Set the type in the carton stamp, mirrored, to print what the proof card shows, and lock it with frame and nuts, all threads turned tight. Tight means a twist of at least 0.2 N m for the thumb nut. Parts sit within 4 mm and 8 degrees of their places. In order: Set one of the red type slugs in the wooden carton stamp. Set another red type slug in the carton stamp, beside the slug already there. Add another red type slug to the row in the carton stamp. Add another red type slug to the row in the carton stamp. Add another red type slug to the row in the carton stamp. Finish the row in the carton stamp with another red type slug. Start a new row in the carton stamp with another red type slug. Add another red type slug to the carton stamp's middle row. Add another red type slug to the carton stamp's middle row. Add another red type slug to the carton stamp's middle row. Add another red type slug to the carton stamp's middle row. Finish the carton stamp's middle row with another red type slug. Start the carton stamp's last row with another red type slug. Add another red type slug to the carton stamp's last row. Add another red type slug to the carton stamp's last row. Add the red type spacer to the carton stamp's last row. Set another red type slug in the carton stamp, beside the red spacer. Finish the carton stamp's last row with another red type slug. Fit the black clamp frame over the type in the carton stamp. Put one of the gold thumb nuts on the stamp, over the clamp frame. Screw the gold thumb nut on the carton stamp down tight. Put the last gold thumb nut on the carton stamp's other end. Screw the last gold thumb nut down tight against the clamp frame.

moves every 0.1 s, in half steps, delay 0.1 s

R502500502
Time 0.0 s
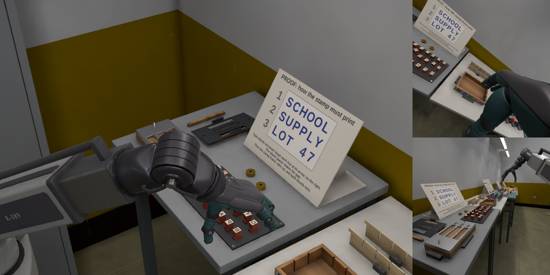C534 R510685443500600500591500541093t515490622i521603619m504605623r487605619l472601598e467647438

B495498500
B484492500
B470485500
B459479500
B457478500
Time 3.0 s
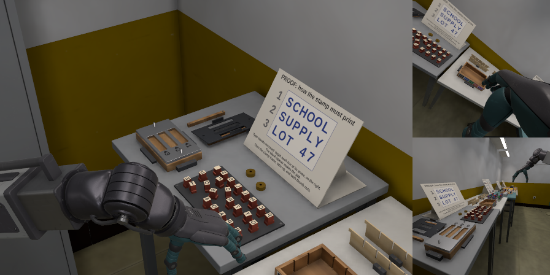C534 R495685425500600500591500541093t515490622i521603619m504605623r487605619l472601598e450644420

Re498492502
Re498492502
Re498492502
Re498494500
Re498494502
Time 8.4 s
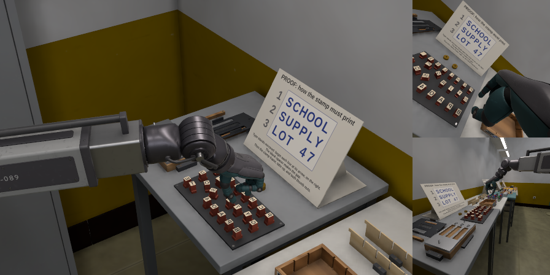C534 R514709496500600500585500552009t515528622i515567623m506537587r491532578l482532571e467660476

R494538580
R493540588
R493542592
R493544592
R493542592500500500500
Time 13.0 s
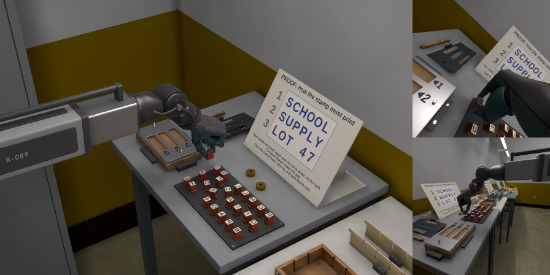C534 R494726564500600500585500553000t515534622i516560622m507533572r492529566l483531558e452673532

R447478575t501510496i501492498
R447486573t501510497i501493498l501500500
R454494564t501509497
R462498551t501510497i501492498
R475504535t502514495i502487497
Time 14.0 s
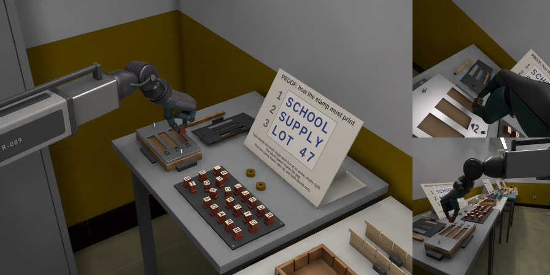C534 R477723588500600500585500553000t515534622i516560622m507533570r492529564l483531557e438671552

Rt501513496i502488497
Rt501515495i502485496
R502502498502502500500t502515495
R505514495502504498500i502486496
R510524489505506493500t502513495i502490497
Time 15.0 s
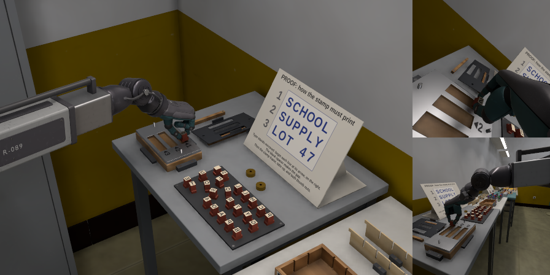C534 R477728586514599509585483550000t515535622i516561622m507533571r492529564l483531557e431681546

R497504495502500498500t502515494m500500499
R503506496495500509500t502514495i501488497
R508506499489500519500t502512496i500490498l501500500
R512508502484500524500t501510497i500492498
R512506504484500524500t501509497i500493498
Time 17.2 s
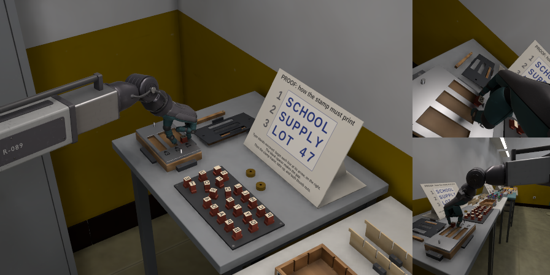C534 R476731586500600501586500550013t515524622i515569623m506535580r492530572l482531564e437677550

R502500498m500501503r500501503l500501502
Rm500501503r499501503l500501502
Rm500501503r499501503l500501502
Rl500501502
R502496498r500500502l500501502
R502488498m500500502l500501502
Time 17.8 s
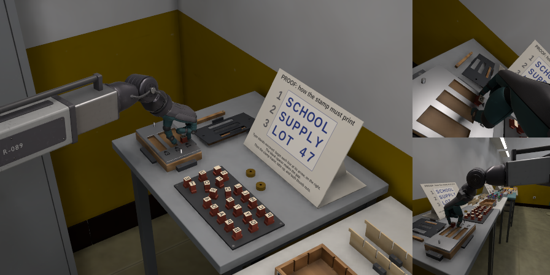C534 R476731585500600501586500550013t515525622i515570623m507536585r491532577l482532568e437677550

R502478498
R502472498l501500502
R507476491l501500501
R518484476
R535492453t500504500i500497500l500500501
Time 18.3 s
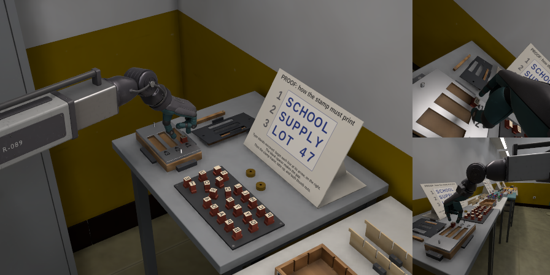C534 R477726585500600501586500550013t515525622i515570623m507536587r491531578l482532570e438673549

R553498427t499505500i500496500
R566500411t499505500i500495500
R569502405498498500500t500504499i501496500m500500499r500500499l501500500
R569500405t500501500i500499500m499500500
R569500405t501503499i501496499
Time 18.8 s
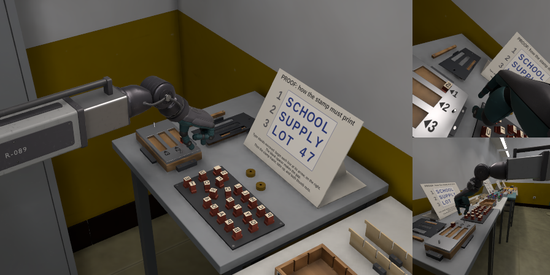C534 R490725567500600500586500551006t515530622i515565623m507536587r491531578l482532570e448672534

R571500405t500500501i499500500l500500501
R569500405i500501500
R569500405500500500500t500499500m501500500
R568500407
R568500407500498498500
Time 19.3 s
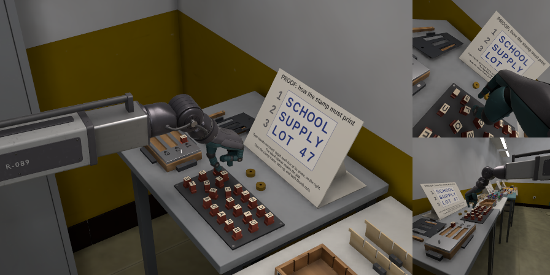C534 R509725539499600500586500551004t515531622i516565623m506536587r491532578l482532570e467672510

R568500407
R563506414
R553514429
R538522447498500500500
R525524467
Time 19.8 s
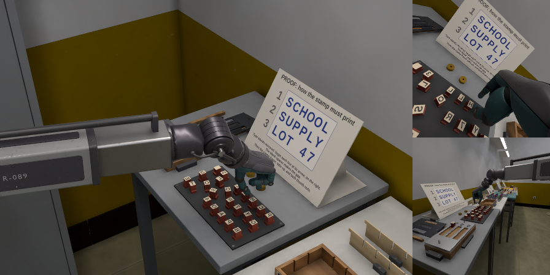C534 R524726519500600501585500552005t515531622i516565623m507536587r491532578l482532570e478674495

R513520484
hold
hold
hold
hold
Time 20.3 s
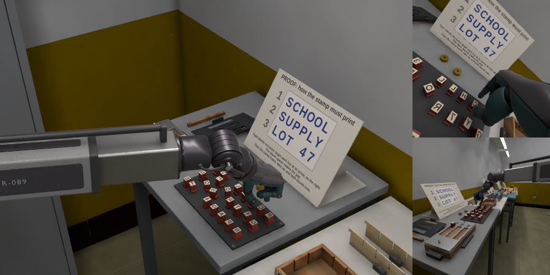C534 R527730514500600500585500552005t515531622i516565623m507536587r491532578l482532570e481677492

R500510500
R500518498
R500522498
R502518500
R502514500
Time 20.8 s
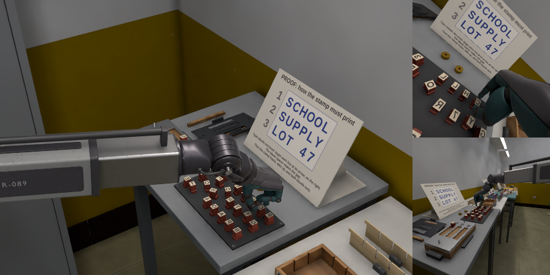C534 R527733514500600500585500552005t515531622i516565623m507536587r491532578l482532570e481679491

R502512500
R500510500
R500506500t500501500
Rt500504500i500497499
R502502498
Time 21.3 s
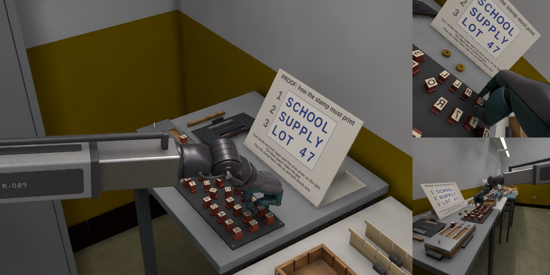C534 R527736514500600500585500552004t515531622i516564623m507536587r491532578l482532570e481682492

Rt500504500i500499500
Rt500500499i499506501
Rt500505498i500499500m500499498r500499498l501500499
Rt501512496i501490498m500498496r500499496l501499497
Rt501514496i502486497m500498496l502499496
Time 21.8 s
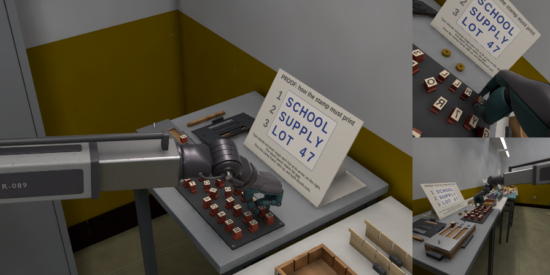C534 R527736514500600500585500552000t515536621i515565623m507536586r491531578l482532570e481682492

Rm500498496r500499496l502500496
Rt501512496i502487497m500498496r500499496l502500496
Rm500498496r500499496l501500496
Rm500499496r500499496l501499496
R500498500t502512495m500499496r500499496l501499496
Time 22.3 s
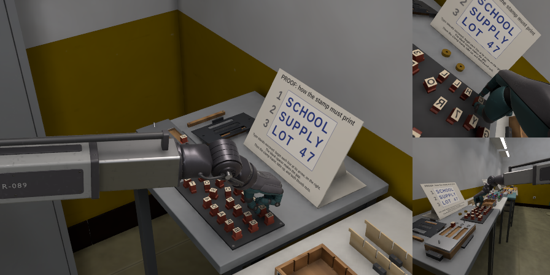C534 R527736514500600500585500552000t515538621i516564622m507533579r492530572l483531562e481682492

R500486500m500499496r500499496l501500497
R500474502m500499496r500499496l500500498
R497460506m500499496r500499496l500501498
R492454515
R479468531m500500497r500500496l500501499
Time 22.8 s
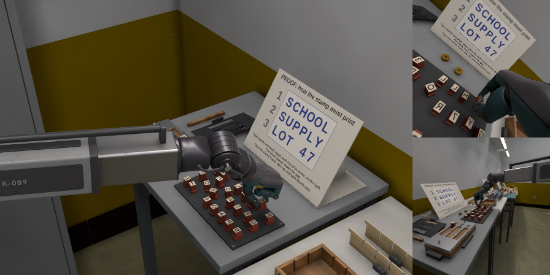C534 R526729515500600500585500552000t515538621i516564622m507532574r492528567l483531558e480678492

R469486548
R458496565
R448500577m500501498r500501498
R443502583
R443500583
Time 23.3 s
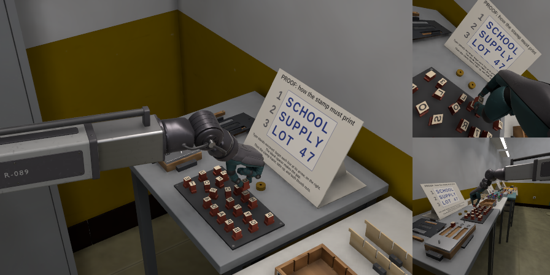C534 R516727531500600500585500552000t515538621i516564622m507532571r492529565l483531557e472674503

R445500583
R446500581
R446500581
R446498581
R445496583
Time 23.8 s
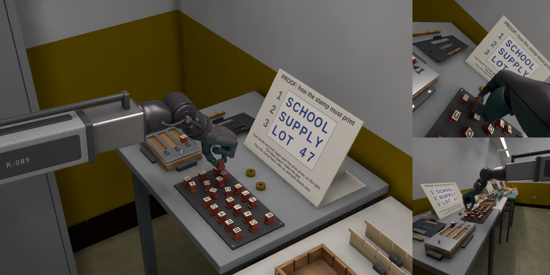C534 R501726553500600500585500552000t515538621i516564622m507533570r492529564l483531557e459674521

R445490583
R446480581
R446474581
R446482581
R448490579
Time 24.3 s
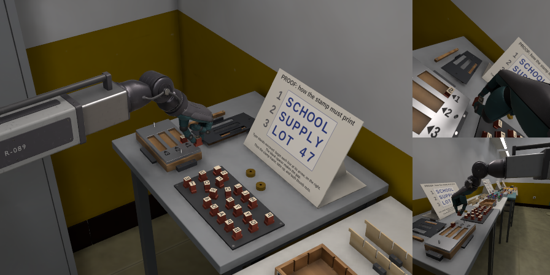C534 R486722575501600500585500552000t515538621i516564622m507533570r492529564l483531557e446671539

R453496570
R461500557
R474504537
R487510520
R497522508
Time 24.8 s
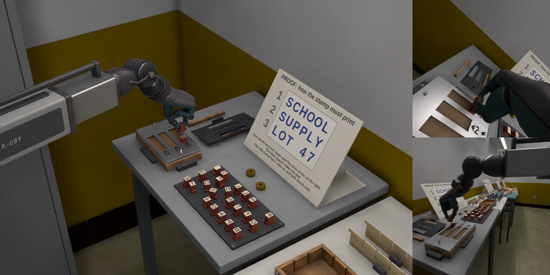C534 R476722590500600500585500552000t515538621i516564622m507533570r492529564l483531557e437671554

R500532502
R502524498
hold
hold
hold
hold
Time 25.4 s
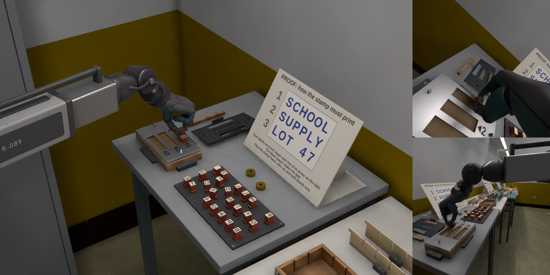C534 R475727590500600500585500552000t515538621i516564622m507533570r492529564l483531557e437674554

R499506492508496489500
R498510486513492478500
R494512485516494474500
R493510491513498480500
R495508495508500487500
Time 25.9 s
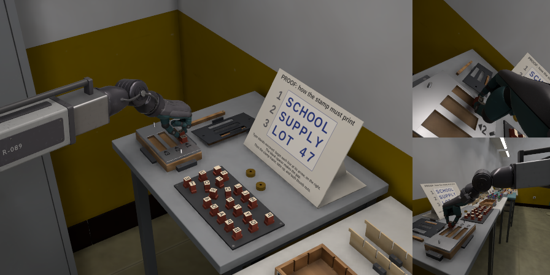C534 R475729589514599509582483555000t515538621i516564622m507533570r492529564l483531557e432679548

R497504495503500496500
R502504498495500509500
R508506501489500521500
R512506504484500524500
R512506504484500524500
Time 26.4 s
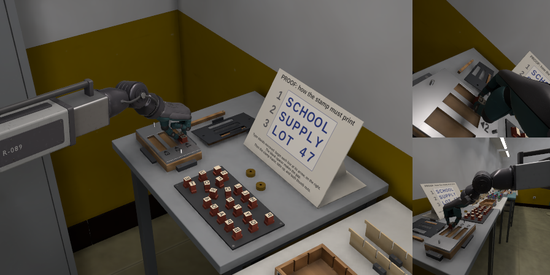C534 R475730589509599506583489555000t516538621i515564622m507533570r492529564l483531557e431680548

hold
R504500501497500506500
hold
hold
R500500498t501509497i502490498
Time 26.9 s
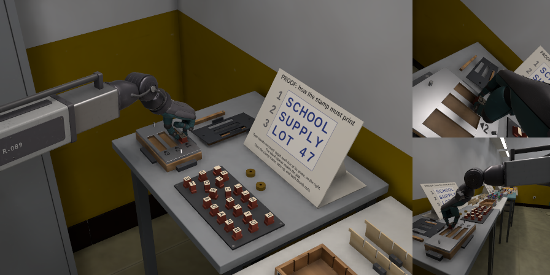C534 R475731589500600500583500555000t516538621i516564622m507533570r492529564l483531557e437678552

Rt500503499i500497499
Rt500499500i499500500r500500499
R502498498i500501500r500501500
Rt500499500r499500500
Rt500499500i500501500r500500499
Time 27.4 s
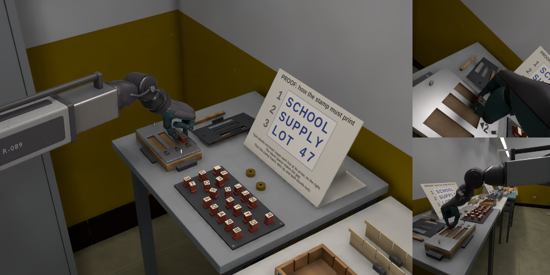C534 R475731589500600500583500556000t515536621i515566623m507533570r492529565l483531557e437678552

R501500496t500497500i500502500r500500499
R499500496t500492500i500506500m500500504r500500503l500499504
R499500496t500491501m500501506l500500504
R498500498t500493501m500502511r499501509l500500509
Rt500496501i499500500m500501506l500500505
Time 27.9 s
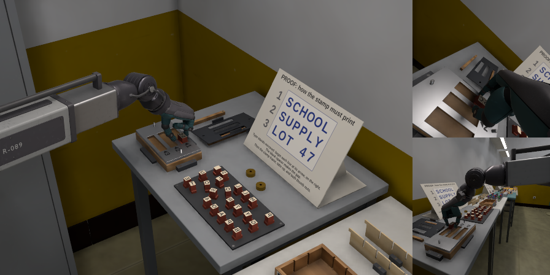C534 R475731588500600500583500556009t515528622i516571623m507533575r492529568l483531560e437677552

Rm500500507r500501506l500501508
Rm499501505r500501503
Rt500499500i500499500m499501505r500501503l500502505
R502498498l500501502
R502492498m500501502l500501502
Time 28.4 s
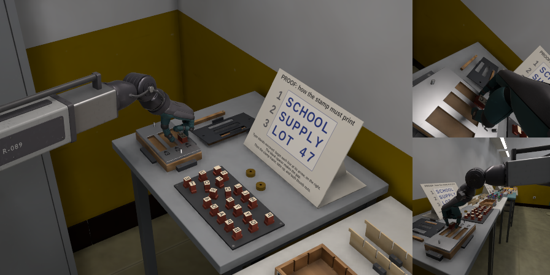C534 R475731588500600500583500556012t515525622i515570623m506535585r491531577l482532569e436678552

R502484498m500502502
R502476498
R505472497m500501501
R513478484
R525488467t500502500i500499500
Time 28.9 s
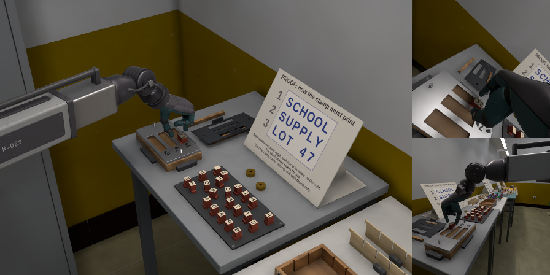C534 R475726588501600500583500556013t515525622i515570623m506537587r491531578l482532570e436674551

R543496442t500503499i500498500
R558500424t501508498i501493499m500499498r500500498l501500499
R565500413t500501500i500498500m500499500r500501500l500500501
R566500411t500503499i500496499m500500499r500500499l500500501
R564500410t499497501i499503500m500501501r500500501
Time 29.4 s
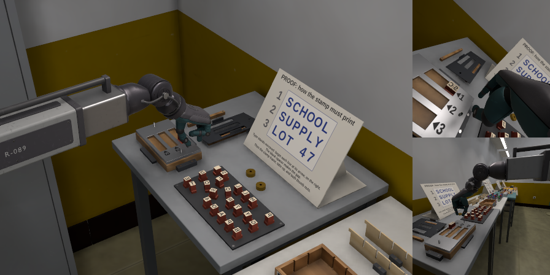C534 R489725568500600500583500556006t516529621i515566623m506536586r491532578l482532570e448672534

R564500410i500502500
R566500411500500500500
R565500413
R565500413r500500499
R565500413
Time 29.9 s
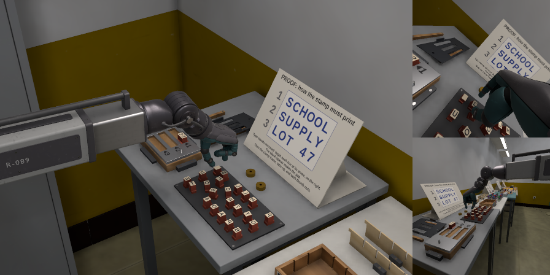C534 R504725547500600501583500556010t515528622i515567623m506537587r491531579l482532570e459672519

R566500411
R563502414
R553510425
R543520442
R528526462
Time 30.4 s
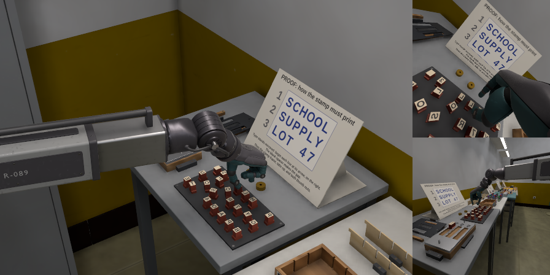C534 R520727525500600501583500556010t515527622i515567623m506537587r491532578l482532570e475674499

R517524478
R507516491
R503506496
hold
hold
R502516500
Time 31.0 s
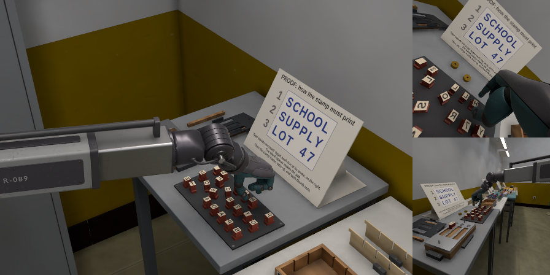C534 R522730522500600500583500556010t515527622i515567623m506537587r491532578l482532570e477677497

R502530500
R502528500
R502516500
R500508498
R500504498t500502500i500502500
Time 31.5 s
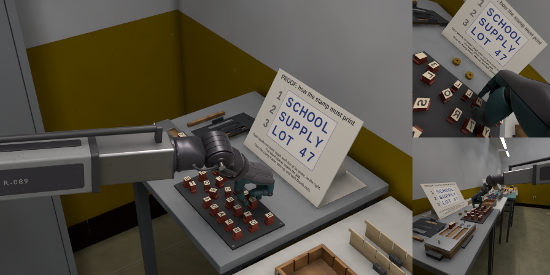C534 R522735522500600500583500555010t515527622i515567623m506537587r491532578l482532570e477681497

R502504500t500505500i500499500
R502504500t500505500i500495500
Rt500505500i501492499
Rt500504500i501493499
Rt500504500i500499500
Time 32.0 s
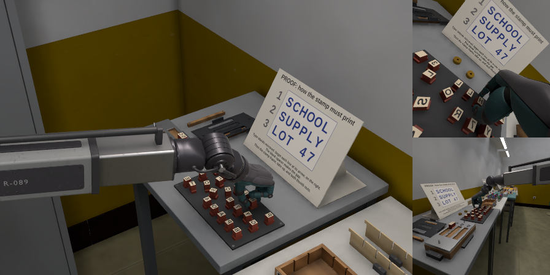C534 R522736522500600500583500556003t515532622i516563622m506537587r491532578l482532570e477682497

Rt500503499i499503501m500499500
Rt501508497i500497499m500498497r500499497l501500498
Rt502511495i502489497m500498496r500499496l502499496
Rt501511496i502486497m500498496r500499496
Rm500498496r500499496l502499496
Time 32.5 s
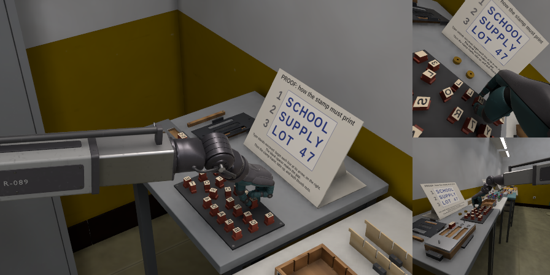C534 R522736522500600500583500556000t515536621i516563622m506535585r492531576l482532568e477682497

Rm500498496r500499496l501499496
R500498500t501515495i502485496m500499496r500499496l501499496
R500486500i502487497m501499496r500499496l501499496
R500472500t501515495i502488497m501499496r500499496l501500497
R497460506t502514495i502489497m500499496r500499496l501500497
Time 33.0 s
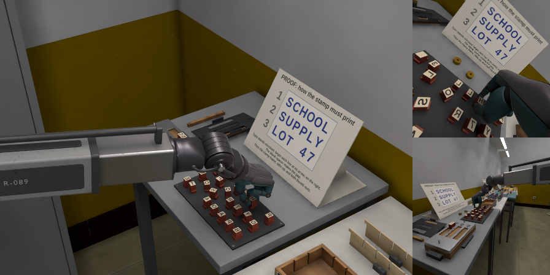C534 R522735522500600500583500556000t515535622i516561622m506533579r492529571l484530562e477681497

R492456513t502513496i502490498m500499496r500499496
R482468530t502512496i501491498m500499496r500499496l500501498
R469486544t502511496i501492498m500500497r500500496
R458496563500502500500t501510496i500493498m500500497l500501499
R453498572t501510497m500501498
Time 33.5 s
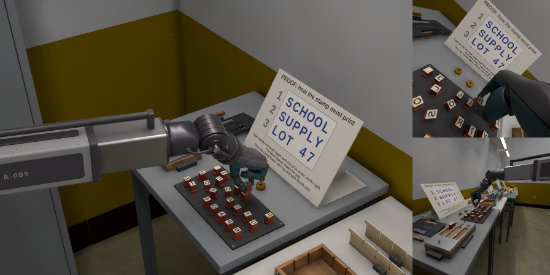C534 R518727528500600500583500556000t515535622i516561622m507532573r492528566l483531557e473674502

R448500577i501494499r500501498
R448500577500500502500
R448500577t502510497
R448500577
R449500575500502500500
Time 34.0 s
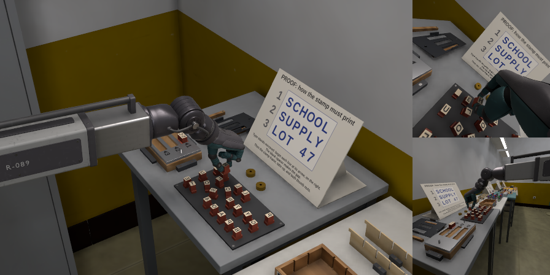C534 R505726548500600500584500555000t515535622i516562622m507532571r492529565l483531556e461674518

R449498575
R448490577
R448480577
R448478577
R447480575502500502500
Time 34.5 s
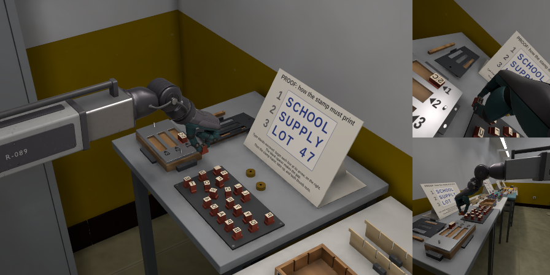C534 R491724568500600499584500554000t515535622i516562622m507532571r492529565l483531556e449672535

R449488575
R451494574502502500500
R456500566
R464500555
R476504537
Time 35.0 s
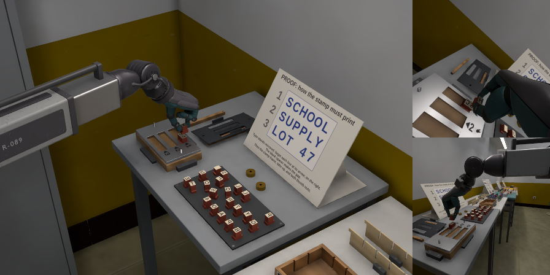C534 R477721588500600500585500553000t515535622i516562622m507532571r492529565l483531556e438670552

R487510518
R495522505
R500530502
R502524500
hold
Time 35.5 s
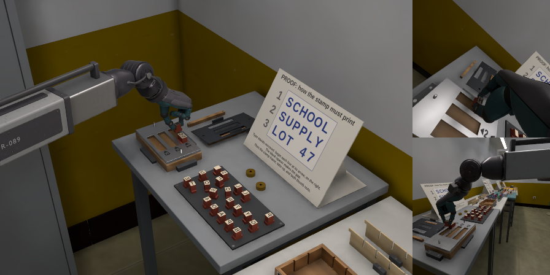C534 R473726593500600500585500553000t515535622i516562622m507532571r492529565l483531556e435673556

hold
hold
hold
R503506492506508489500
R502510486513512478500
R498512488516508476500
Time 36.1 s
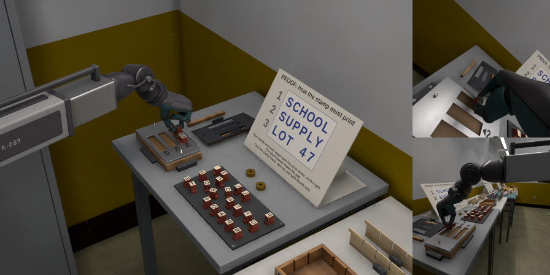C534 R474727593503600502586497551000t515535622i516562622m507532571r492529565l483531556e434675556

R495510491513504480500
R495508493508502487500
R497504495503500496500
R502504498495500509500
R508506501487500518500
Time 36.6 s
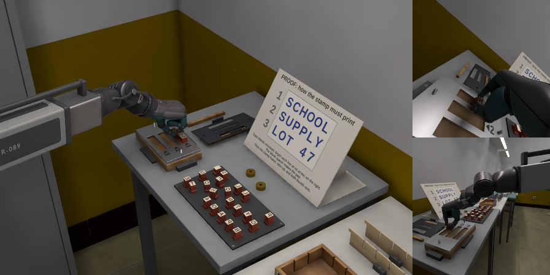C534 R473729591516598510586481547000t515536622i516562622m507532571r492529565l483531556e427681551

R512508504484500524500
R512506504486500524500t502510497i501491498
R508504503492500515500t502510496i501490497
Rm500500499r499500498
Rt502511496i501489498
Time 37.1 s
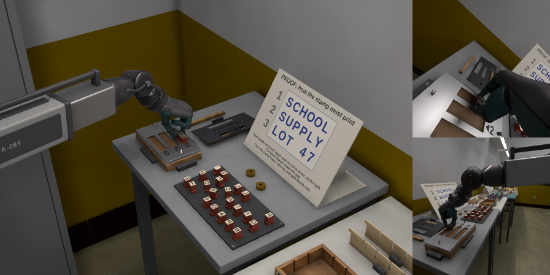C534 R474731592501600500588500548000t515536622i516562622m507532571r492529565l483531556e435678556

Rt503514495i502486497
Rt502511496i502489497r500500499
R502500498t501504499i501497499
Rt500499500i500501500r501500500
R500500498i500501500r500501500
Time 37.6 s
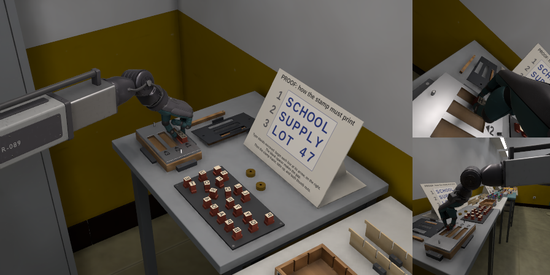C534 R474731592500600500588500548000t515535622i516562622m507532570r492529564l483531556e435678557

Rt500499500i500501500r499500500
Rt500499500i500501500r499500500
Rt500497500i500503500
R500500498t500495500i499504500r500500499
R499500496t500494500
